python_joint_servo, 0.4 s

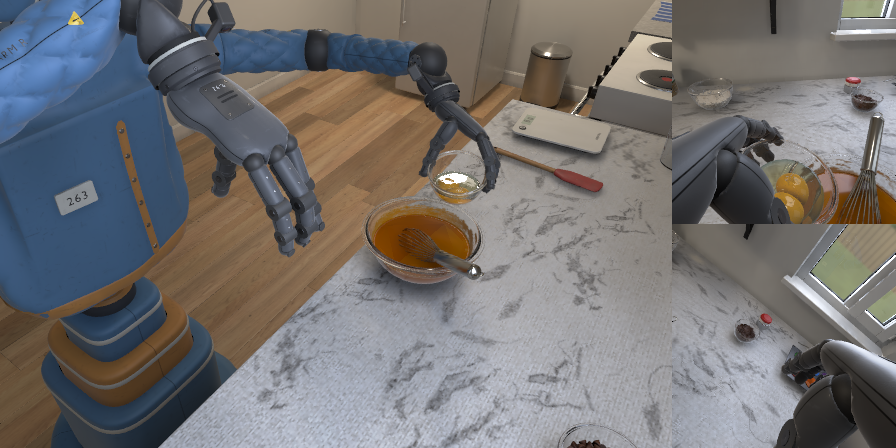R joints 117 19 -74 81 72 -97 59, 593 -71 346, 0 0 -100, 100 0 0, 96, tips 17 -13 122, 29 106 124, 6 107 125, -18 107 121. L joints 70 68 -54 87 90 -53 35, 623 387 150, 10 -57 -82, -98 -18 0, 96, tips 16 7 123, 30 -113 119, 6 -105 125, -18 -105 121. Torso joints 316. Camera 903 -383 659, -45 65 -62, 82 57 0
right.servo_j([2.039, 0.332, -1.298, 1.416, 1.262, -1.692, 1.026])
right.gripper.move(0.096)
right.move_thumb(0.017, -0.013, 0.122)
right.move_index(0.029, 0.106, 0.124)
right.move_middle(0.006, 0.107, 0.125)
right.move_ring(-0.018, 0.107, 0.121)
left.servo_j([1.230, 1.179, -0.935, 1.521, 1.577, -0.924, 0.611])
left.gripper.move(0.096)
left.move_thumb(0.016, 0.007, 0.123)
left.move_index(0.030, -0.113, 0.119)
left.move_middle(0.006, -0.105, 0.125)
left.move_ring(-0.018, -0.105, 0.121)
torso.move(0.316)

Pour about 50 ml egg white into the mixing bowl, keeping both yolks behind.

left.servo_j([1.252, 1.172, -0.943, 1.525, 1.546, -0.956, 0.613])
left.gripper.move(0.082)
left.move_thumb(0.018, -0.008, 0.125)
left.move_index(0.030, -0.102, 0.123)
left.move_middle(0.005, -0.093, 0.126)
